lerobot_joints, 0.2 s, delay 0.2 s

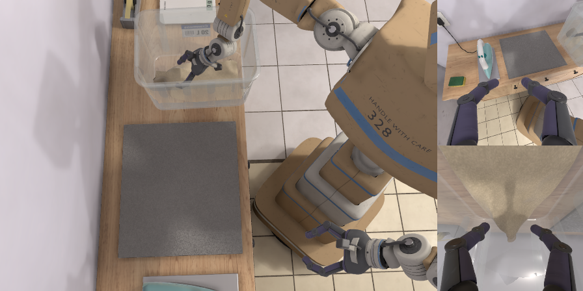R joints 49 92 -124 100 16 -37 37, 207 -680 76, 41 -49 -77, 75 66 -2, 74, tips 0 -45 146, 0 45 147. L joints 94 25 -77 114 -63 -15 -151, 424 0 378, 38 -59 -71, -84 -54 0, 40, tips 0 28 146, 0 -28 147. Torso joints 618. Camera 623 -108 1328, -24 -22 -95, -68 73 0
{"right_j1.pos": 48.9, "right_j2.pos": 92.2, "right_j3.pos": -123.8, "right_j4.pos": 100.2, "right_j5.pos": 15.6, "right_j6.pos": -37.5, "right_j7.pos": 37.0, "right_grip.pos": 58, "right_thumb_x.pos": 0.0, "right_thumb_y.pos": -45.1, "right_thumb_z.pos": 146.4, "right_index_x.pos": 0.0, "right_index_y.pos": 45.1, "right_index_z.pos": 146.5, "left_j1.pos": 93.6, "left_j2.pos": 25.2, "left_j3.pos": -76.9, "left_j4.pos": 114.5, "left_j5.pos": -63.3, "left_j6.pos": -14.9, "left_j7.pos": -150.7, "left_grip.pos": 32, "left_thumb_x.pos": 0.0, "left_thumb_y.pos": 28.4, "left_thumb_z.pos": 146.0, "left_index_x.pos": 0.0, "left_index_y.pos": -28.0, "left_index_z.pos": 146.6, "t1.pos": 617.9}

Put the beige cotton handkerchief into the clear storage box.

{"right_j1.pos": 49.2, "right_j2.pos": 93.6, "right_j3.pos": -123.1, "right_j4.pos": 102.2, "right_j5.pos": 13.1, "right_j6.pos": -36.7, "right_j7.pos": 38.6, "right_grip.pos": 58, "right_thumb_x.pos": 0.0, "right_thumb_y.pos": -45.4, "right_thumb_z.pos": 146.4, "right_index_x.pos": 0.0, "right_index_y.pos": 45.1, "right_index_z.pos": 147.1, "left_j1.pos": 93.6, "left_j2.pos": 25.2, "left_j3.pos": -76.9, "left_j4.pos": 114.5, "left_j5.pos": -63.3, "left_j6.pos": -14.9, "left_j7.pos": -150.7, "left_grip.pos": 32, "left_thumb_x.pos": 0.0, "left_thumb_y.pos": 28.4, "left_thumb_z.pos": 146.0, "left_index_x.pos": 0.0, "left_index_y.pos": -28.1, "left_index_z.pos": 146.6, "t1.pos": 617.9}
